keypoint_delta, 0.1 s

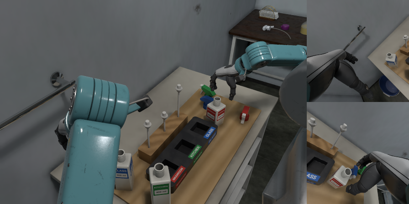R 244 599 814, 0 100 0, -62 0 78, 70, tips 15 4 124, 21 89 126, 4 90 125. L -151 406 348, 0 100 0, 76 0 -65, 96, tips 15 12 123, 21 -106 124, 4 -106 125. Base. Camera 764, -2 62 79, 100 4 0

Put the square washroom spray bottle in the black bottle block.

R493500496504500497498500504t500500500i500500500m500501500 L500500500
